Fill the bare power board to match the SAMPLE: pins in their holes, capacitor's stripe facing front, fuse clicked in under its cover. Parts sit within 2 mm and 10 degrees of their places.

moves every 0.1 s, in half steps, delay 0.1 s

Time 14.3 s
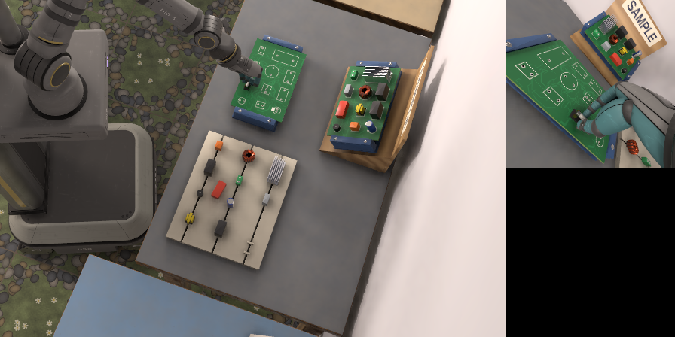C570 R514913461499600497594500465003t513528605i514550605m505537558e424824481

R500482500
R494482502504498498500
R486486505506498498500m500500502
R477492506506498498500
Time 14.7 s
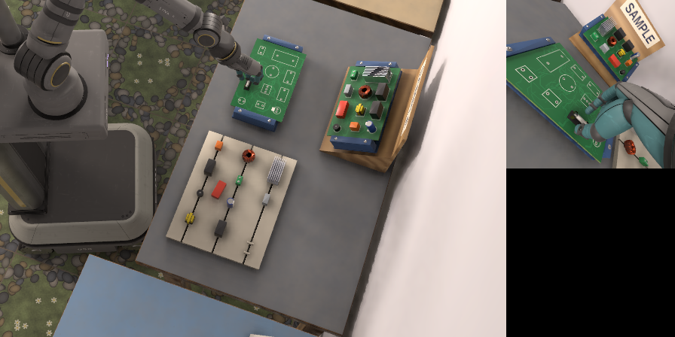C570 R513911461500600498594500466013t513522605i513558605m505537560e422822480

R475498506
R482504505m500500501
R490512503
R498514500
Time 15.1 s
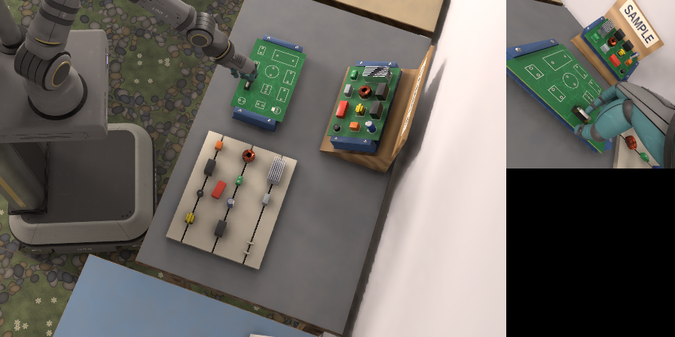C570 R510911462500600500594500466014t513521605i513558605m505537562e420821479

R500516498m500500501
R500516498
R500516500i500499500
R498514500
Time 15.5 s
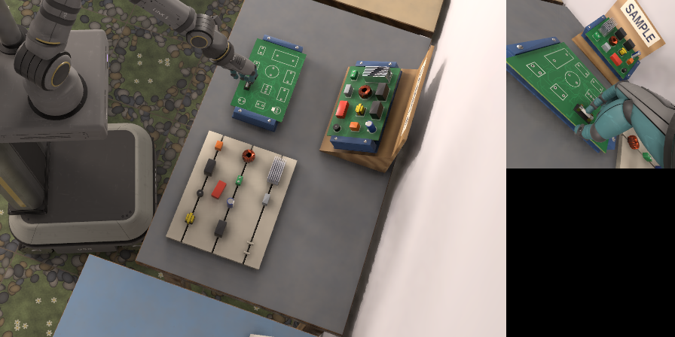C570 R510913462500600500594500466014t513521605i513560605m505537562e421821479

R498512500i500497500
hold
Rt499500499i500495499
R498506500i500494499
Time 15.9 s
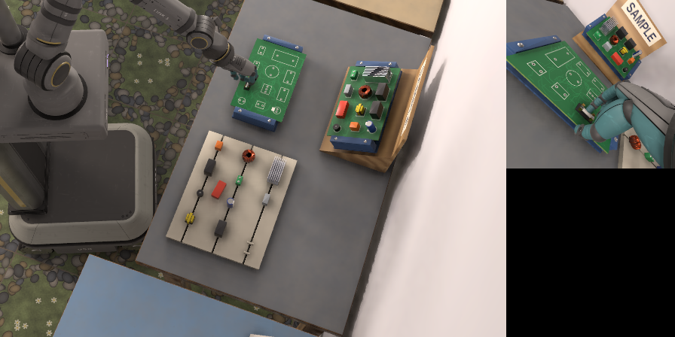C570 R510913462500600500594499466015t513521605i512561606m505537563e421821479

Ri500494499
Ri501493499
hold
R496500500t500497500i501496499
R496490500
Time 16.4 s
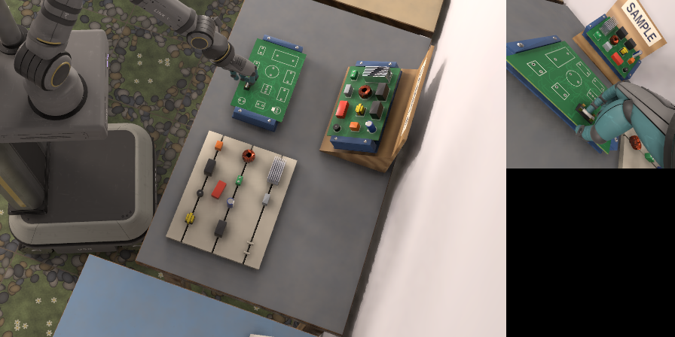C570 R510914462501600500594499466015t512521604i512560605m505537563e421822480

R495480490
R492470471
R488470441i500498500
R483476408500502500500i500502501
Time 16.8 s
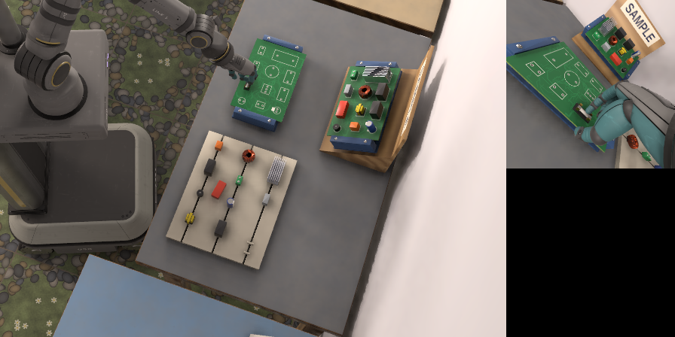C570 R509911460500600500594500466016t512518604i513557605m505537563e420819477

R479486382500506500500i500503501
R474494368500508500500i500503500
R473498360500508500500
R473498360500508500500
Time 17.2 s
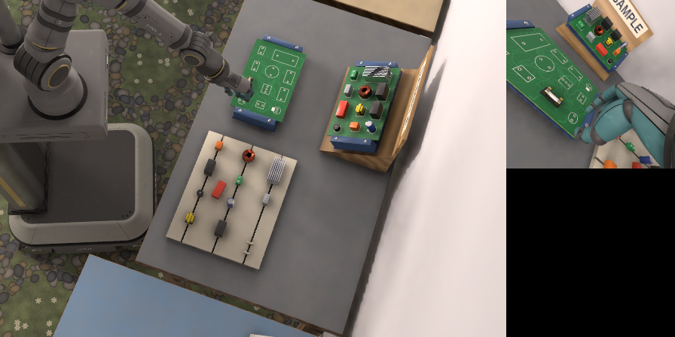C570 R506908443500600500593500463017t512518604i513560605m505537563e420815465

R473498358500508500500
R473498358500510500500
R473500358500510500500
R473504358500510500500
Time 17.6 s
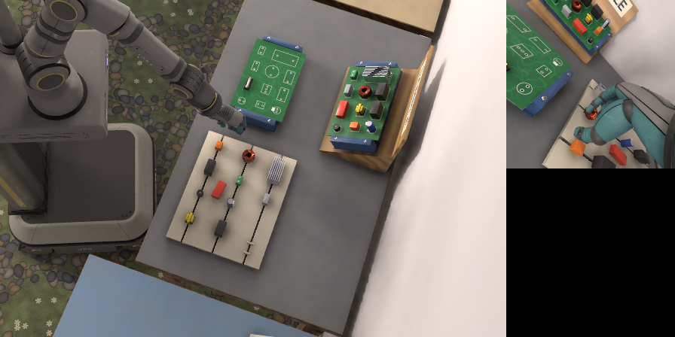C570 R502908420500600500591500459018t512518604i513561605m505537563e420813451

R474508362500508500500
R476514372500508500500
R478520390
R483530412500506500500
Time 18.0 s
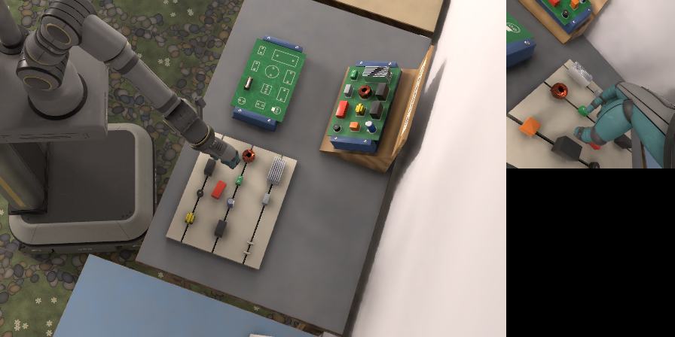C570 R498910399500600500589500455018t512518604i513561605m505537563e421814439

R487534439
R493534465
R497524484
R500514496
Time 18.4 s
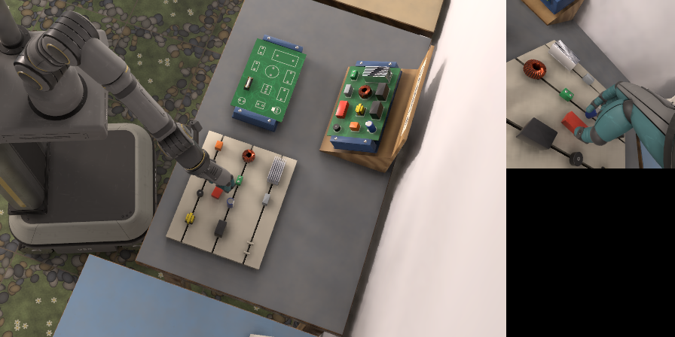C570 R496915389500600500589500454018t512518604i513561605m505537563e422817431

R500506500
hold
hold
hold
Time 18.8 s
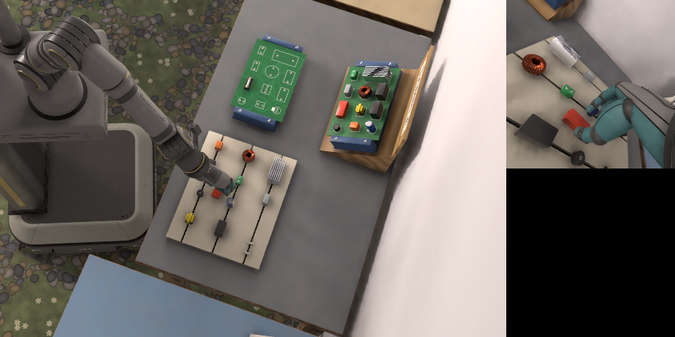C570 R496916389500600500589500454018t512518604i513561605m505537563e422817431

R500510500
R500520500
R500528500
R502524500
R500516500
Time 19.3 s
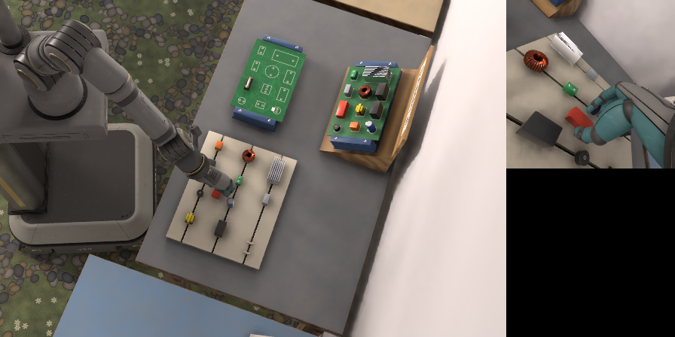C570 R495920389500600500589500453018t512518604i513561605m505537563e423818428

R500508500
hold
hold
R502500500
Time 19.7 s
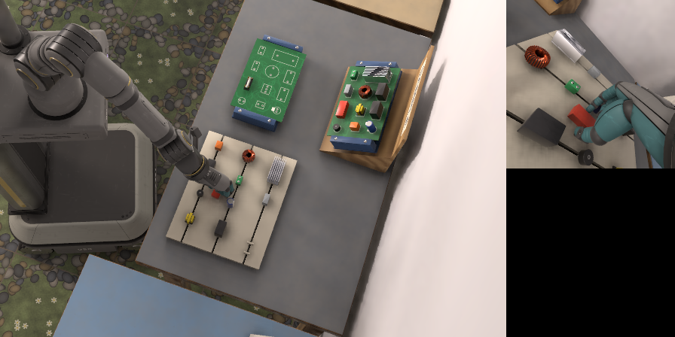C570 R496921389500600500589500454018t512518604i513561605m505537563e423819427

hold
Rt501504500i500496500
hold
Rt500504500
Rt500503500i500496500
Rt500503500
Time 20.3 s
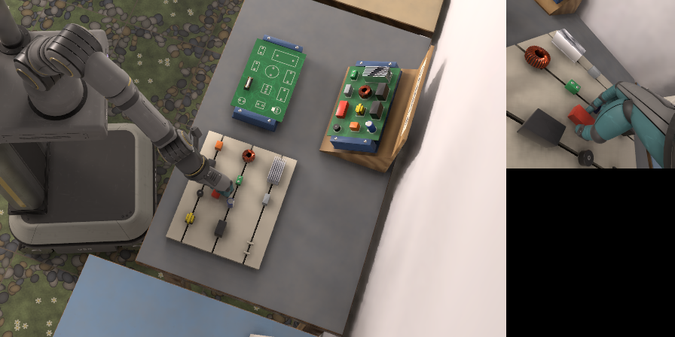C570 R496921389500600500589500454011t513523604i513556605m505537563e423819428

Rt500503500i500496500
Rt500503500i500496500
Rt500501500i500498500
Rt500505499i500495499m500500498
Rt500508498i501492497m500500497
R500494500
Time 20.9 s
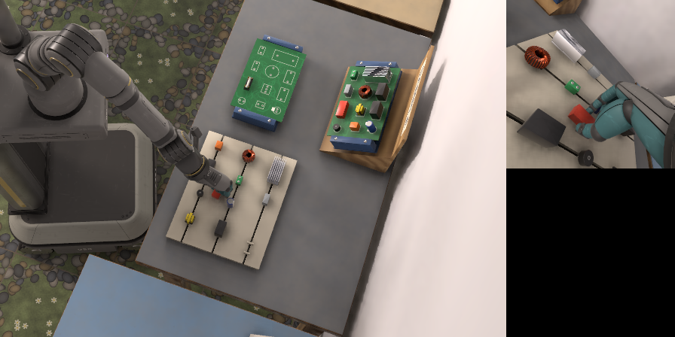C570 R496921389500600500589500454008t513525604i513553605m505537561e423819428

R500484500t501510497i502491497m500500497
R502464504i501491498
R503444510m500500497
R510430533500498500500t501509498
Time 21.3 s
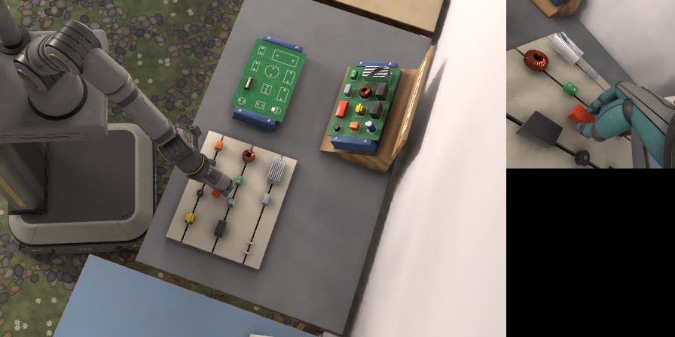C570 R496916390500600500589500454007t513526604i513553605m505537558e422817431

R517426565500496500500
R525438598500494500500m500500498
R533456623500492500500
R536476635500492500500
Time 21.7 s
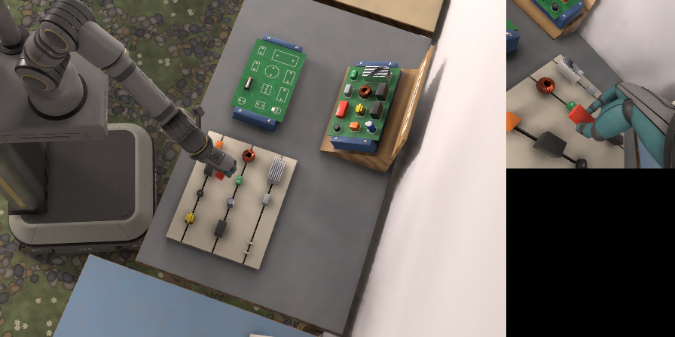C570 R499906402500600500590500456007t513525604i513553605m506537555e419813443

R538488639500492500500m500500498
R537496643500492500500
R537498645500492500500
R539498645500490500500
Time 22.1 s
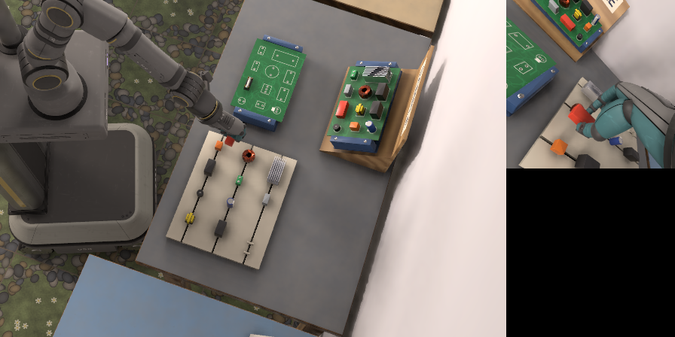C570 R505905424500600500592500460007t513525604i513553605m506537554e419813455

R539498645500490500500
R537500641500490500500e506522581
R534502633502492500500
R529508615502494500500
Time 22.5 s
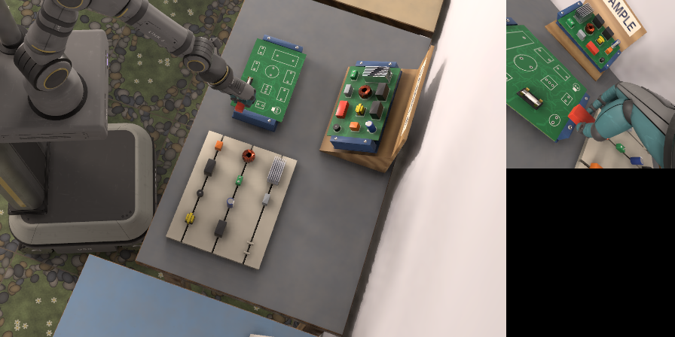C570 R511905447500600500593500464007t513525604i513553605m506537553e420816468

R523516594
R517524565
R511528539
R505524516
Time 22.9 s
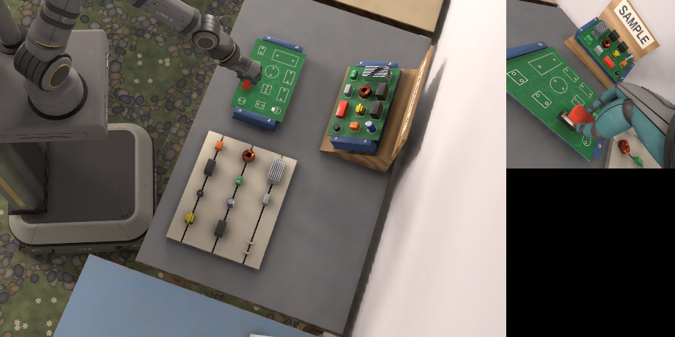C570 R514908460500600500594500466007t513525604i513553605m506537553e422820475

hold
hold
hold
hold
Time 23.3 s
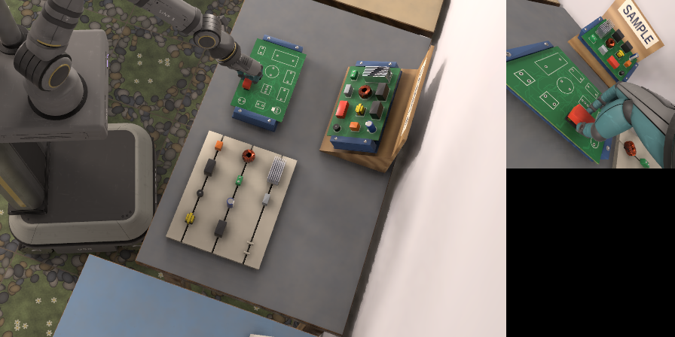C570 R514910461500600500594500466007t513525604i513553605m506537553e423820476

R500500500500498498500
R500502500
R500506500
R500510500
R500514498500500498500
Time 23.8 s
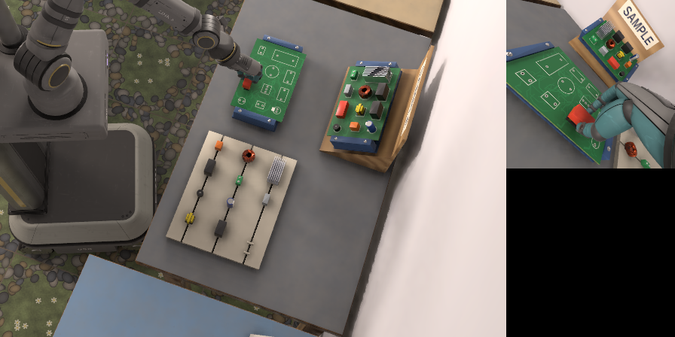C570 R514910461501600500594499467007t513525604i513553605m506537553e423820476

R500514498
R500514498
R500510500
R500510500
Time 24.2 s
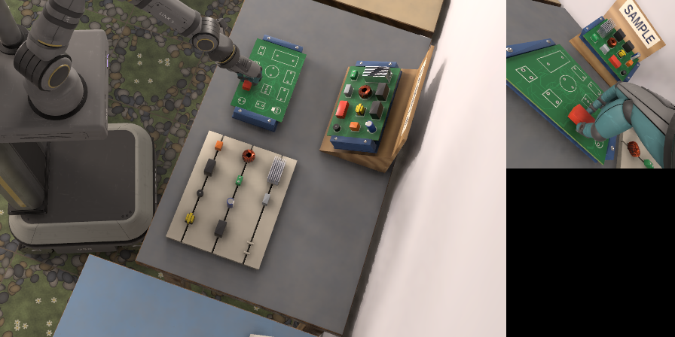C570 R514913461502600500594499467007t513525604i513553605m506537553e424821476

R500510500
hold
hold
hold
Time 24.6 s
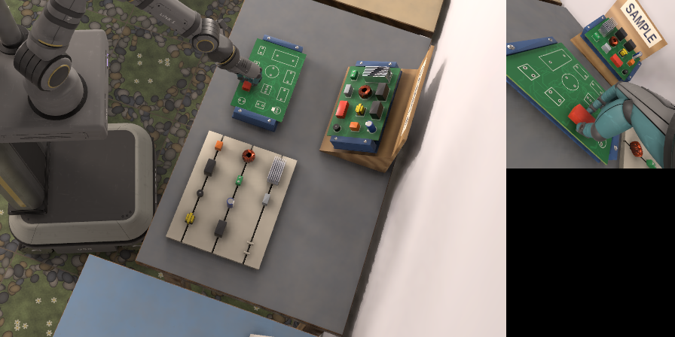C570 R514914461502600500594499467008t513525604i513553605m506538553e424822476

R502500498t500507498i501493498m500501499
R502498498t500502499i500498499m500500499
Rt500499500i500501500m500499500
Rt500499500i500501500m500499501
Rt500498500i500502500m500500501
R500498498t500498500i500502500
R500496498t500495500i500505500m500500501
R500492498m500500505
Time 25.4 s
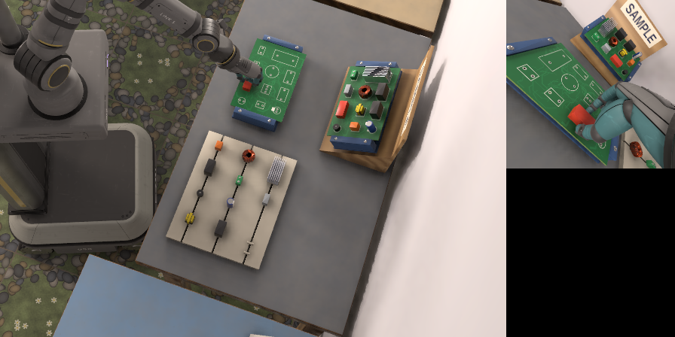C570 R514913461502600500594499467013t512522604i513557605m506537554e424822476

R500484498
R498474496m500500505
R498468478m500500504
R495466456
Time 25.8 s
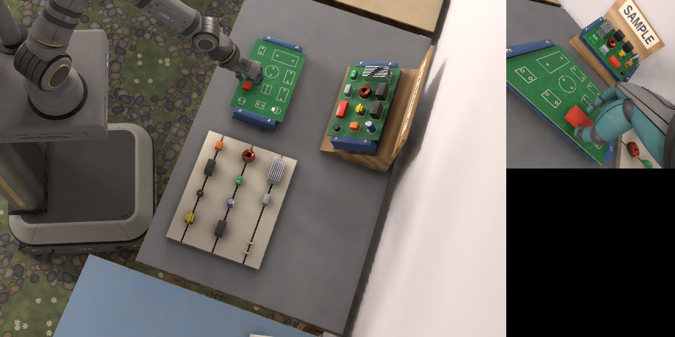C570 R514910460502600500594499467017t512519604i513560605m506537560e423820475

R494474417
R492482387500500502500m500500501
R490492365
R489496355
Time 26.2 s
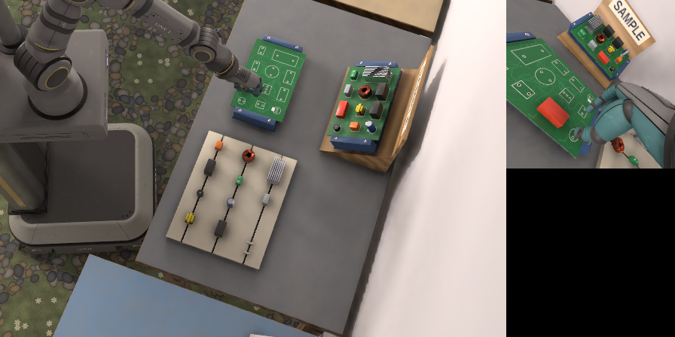C570 R513907445501600500594499467017t512518604i513560605m506537562e423816465

R487498353
R487498351
R487500351
R487504351
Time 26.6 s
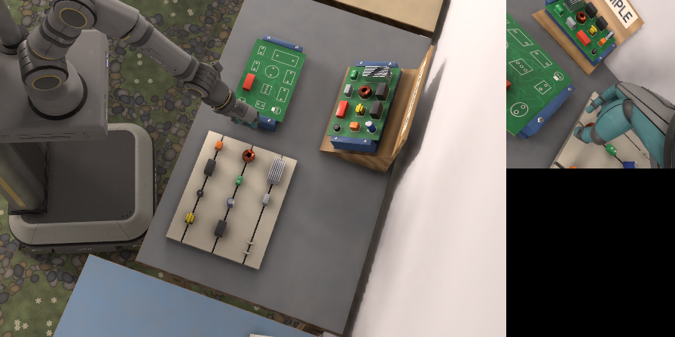C570 R511907422501600500594499467017t512518604i513560605m506536562e425815450

R486514361
R488522373
R490534397
R494540423
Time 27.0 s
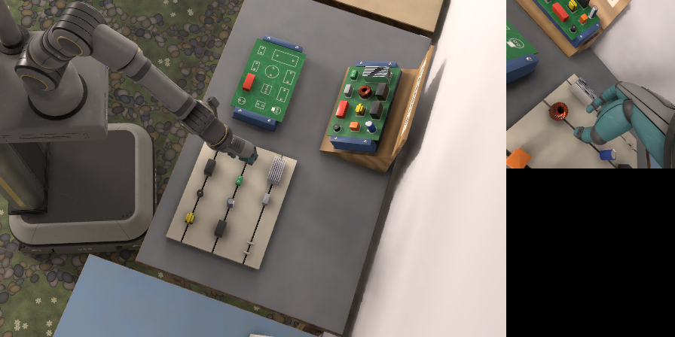C570 R509910402501600500594500467017t512518604i513560605m506536562e426817436

R495540454
R498534476
R499522492500500502500
hold
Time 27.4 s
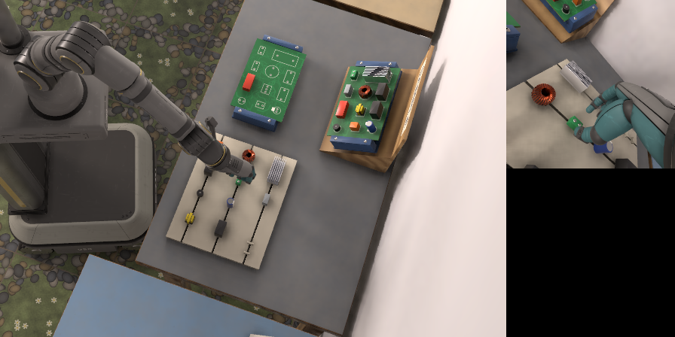C570 R508916396501600500594500467017t512518604i513560605m506536562e427820429

hold
hold
hold
R500510500t500501500i500498500
R500522500t501505499i501494499
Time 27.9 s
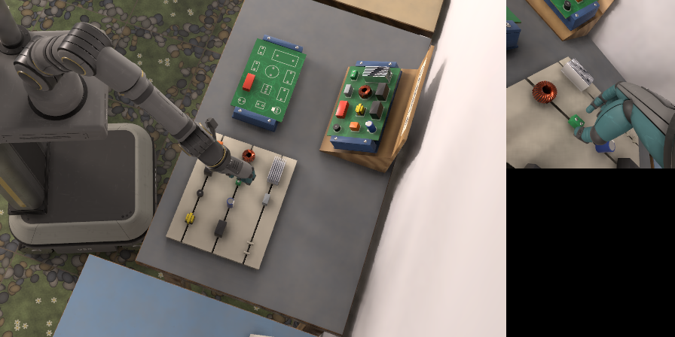C570 R508916396500600500594500467017t512519604i513560605m506536562e428821430

R500528500500502500500t500502500i500498500
R502526500t500502500i500498500
R500518500t500505499i500495499m500500499
Rt500499500i500499500m500500501
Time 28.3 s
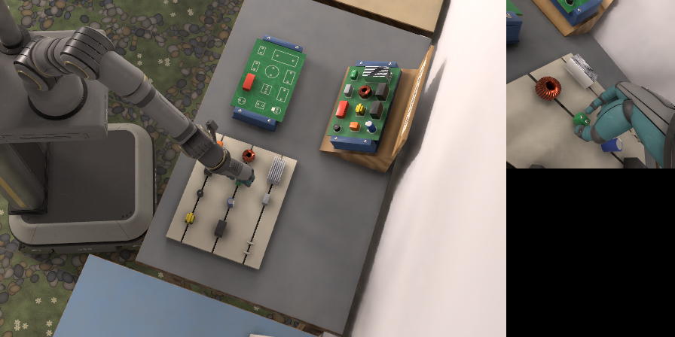C570 R508920396500600500594500466011t513522604i513556605m506537562e429822428

Rt500499500i500501500
Rt500498501
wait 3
Rt500503500i500498500
Rt500506500i500496500
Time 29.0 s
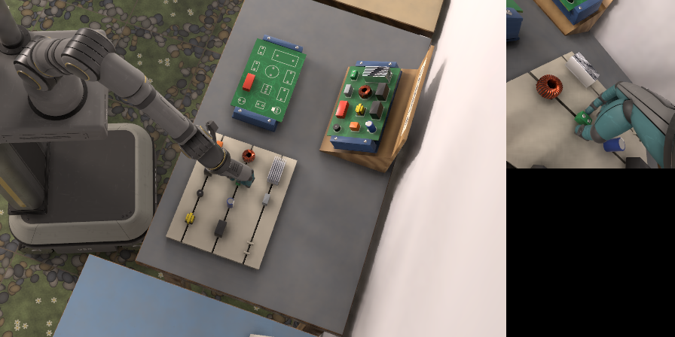C570 R508921396500600500594500466012t513522605i513556605m506536563e430823428

hold
Rt500505500i500496500
Rt500505500i500496500
Rt500504500i500496500
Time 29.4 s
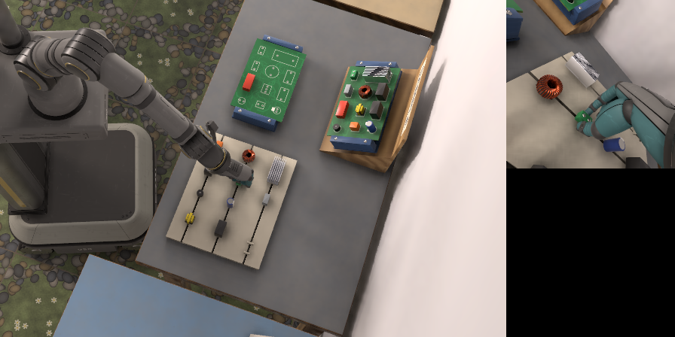C570 R508921396500600500594500466004t513528605i513552605m506536563e430823428

Rt500501500i500499500
Rt501505498i501496498m500500499
Rt501509497i502492497m500500497
Rt501509497i502491497
Rm500500497
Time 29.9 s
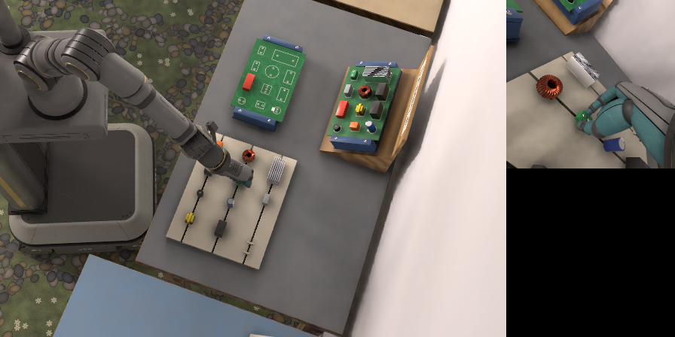C570 R508921396500600500594500466002t513529604i514551605m506537561e430823428

R502490500m500500497
R502476502
R502454506m500500497
R503436514
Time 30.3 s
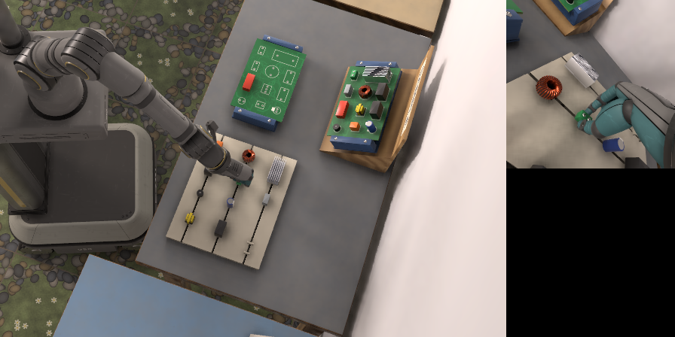C570 R508919396500600500594500466002t513529604i514550605m506537558e429821429

R507428543
R513428573m500500498
R518444606
R521460626
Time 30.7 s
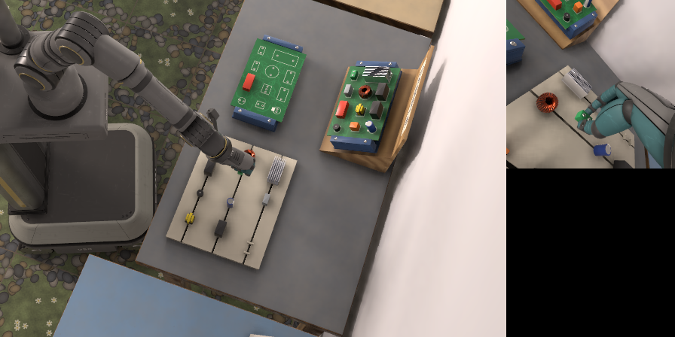C570 R509908403500600500594500466002t513529604i514550605m506537555e426817439

R522480636500500500500m500501498
R524488640
R524496640
R525498642
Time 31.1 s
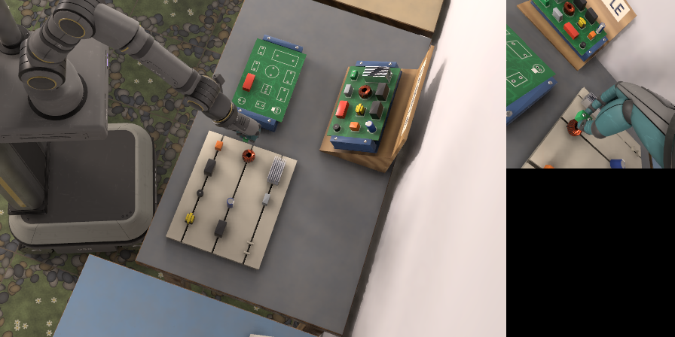C570 R513905424500600500594500466002t513529604i514550605m506538553e425815453

R523500642e501516594
R523500642
R523500642
R523500642
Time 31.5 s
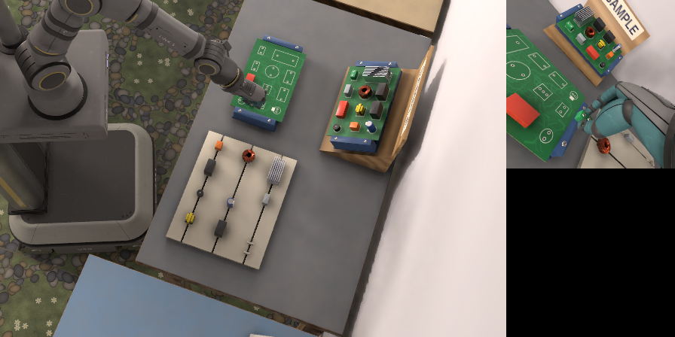C570 R516905446500600500594500466002t513529604i514550605m506538553e425818467

R524500640
R524500638
R522504630
R519510620
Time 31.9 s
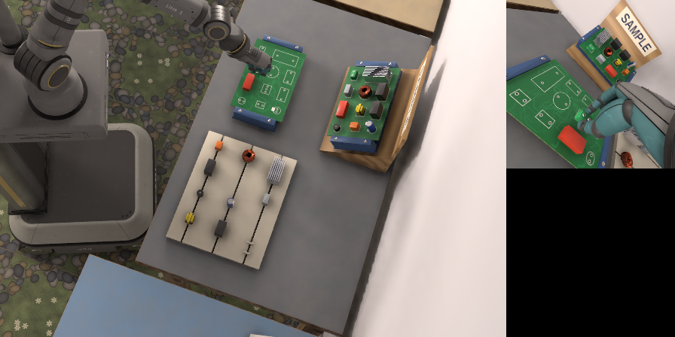C570 R520905469500600500594500466002t513529604i514550605m506538553e424824480

R515522595
R511530571
R507534541
R504530520
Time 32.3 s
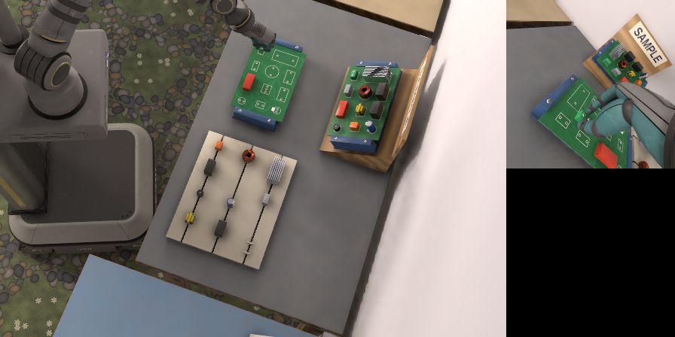C570 R523908484500600500594500466002t513529604i514550605m506538553e426830487

R502520506
hold
Rt502509497i500492497
R500500498
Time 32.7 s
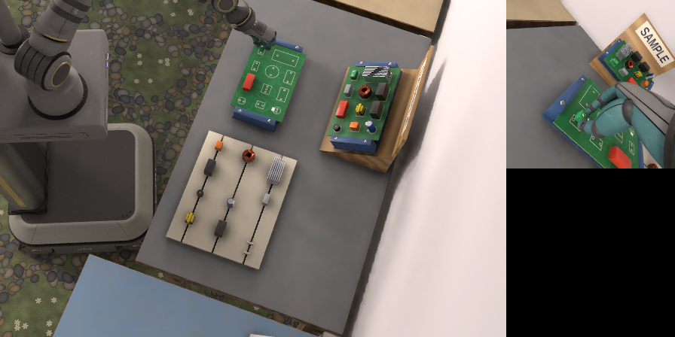C570 R523911486500600500594500466002t513529604i514550605m506538553e426831488

hold
hold
R500500498
R498500498498500500500
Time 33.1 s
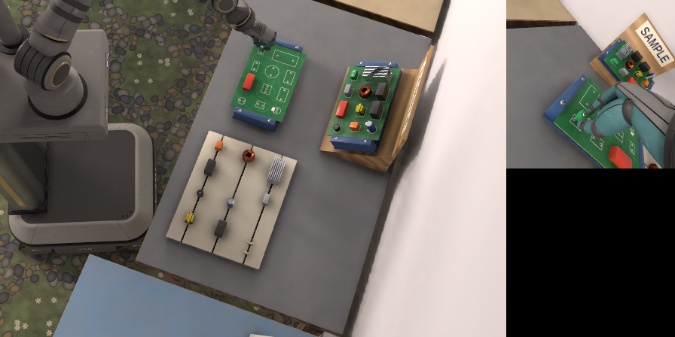C570 R523911486500600500594500466002t514530604i513551605m506538553e426831488

R498502498
R498504498
R500506498
R500508498
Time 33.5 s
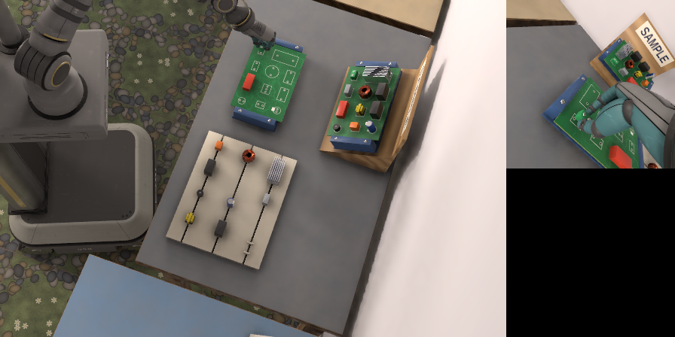C570 R523912486500600499594500466002t514530604i513551605m506538553e426831488

R500512498t500508498
R500514498
R500512498
R500510500
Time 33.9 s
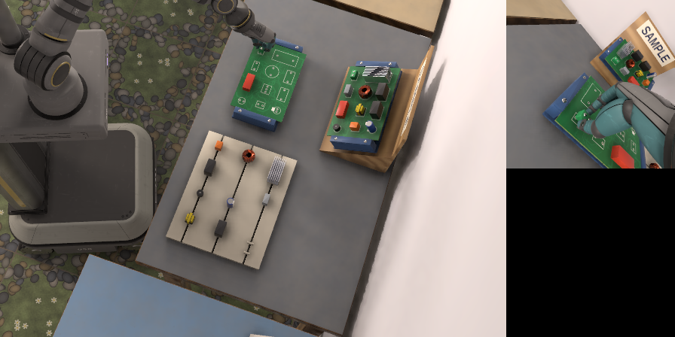C570 R522913486500600499594499466002t513529604i513550605m506538553e427832489

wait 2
Rt500504499i500496499
R500498498t500499500i500499500
Ri500501500
Rt500498500i500501500
Rt500498500i500502500
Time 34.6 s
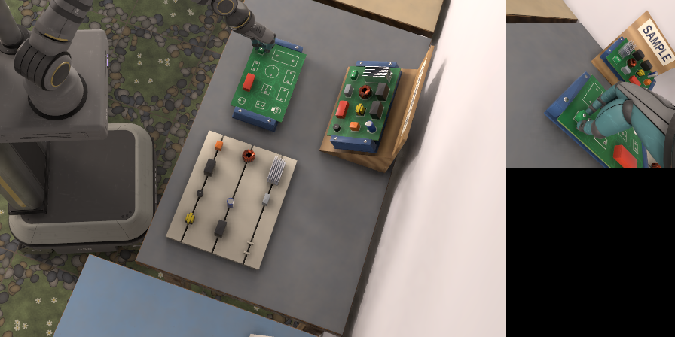C570 R523914486500600499594500466005t513527605i513552605m506538553e427832489

R500498498t500497500i500503500
R500496498t500496500i500503500
R500490498t500496500m500500502
R500482498m500498506
R498472496i500501500m500499507
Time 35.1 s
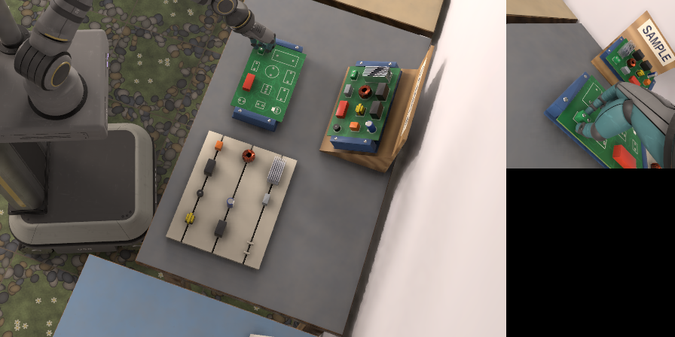C570 R522913486500600499594500466011t513523605i513555605m506538554e426832488

R492466477500502500500m500498504
R482466450500504500500i500501500m500499503
R468474415500510500500m499500502
R456484386502518500500
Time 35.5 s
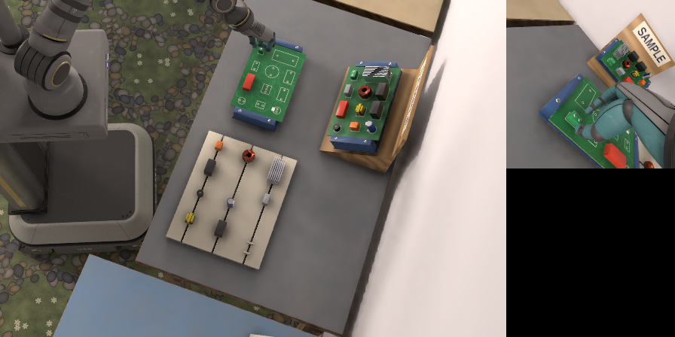C570 R521908482500600499594499465011t513522605i513556605m506535560e424827485

R448492368500526500500m500501501
R444496359500532500500m500501501
R445498357500536500500m500501501
R445500357500538500500
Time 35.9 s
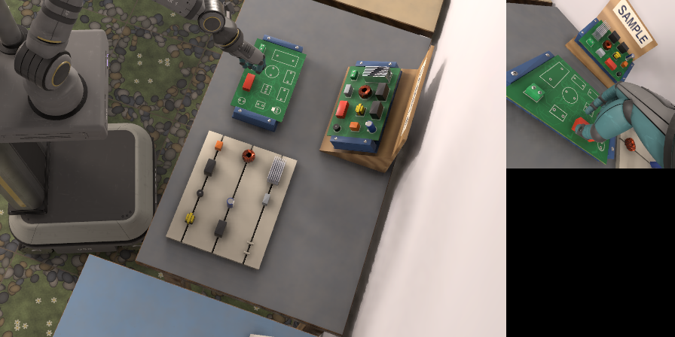C570 R513907462501600499588499453012t513522605i513557605m505536561e420821480

R445500357500538500500
R445500357500536502500
R445500355500536502500
R445500355500538502500
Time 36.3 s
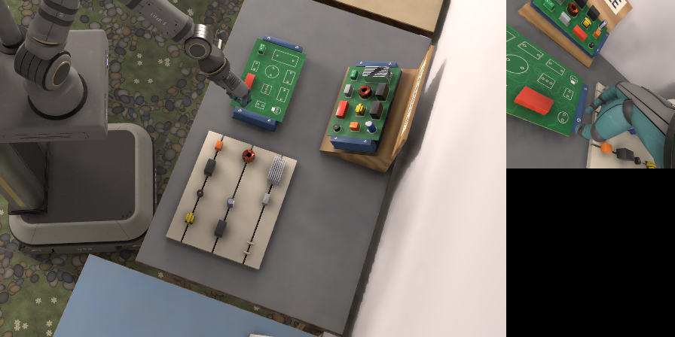C570 R504907439501600500577499436012t513522605i513557605m505537562e420819476

R445500357500538500500
R445500357500538500500
R443502357500538500500
R445506357500536500500
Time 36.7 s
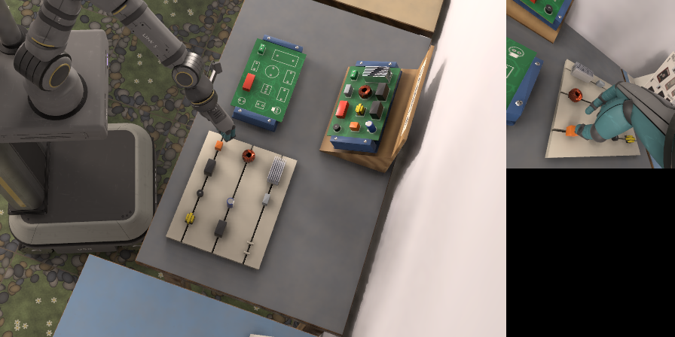C570 R496907416500600500562500421012t513522605i513557605m505537562e422817470

R446512366500534500500
R451520376500528500500
R460532397500522500500
R470540422
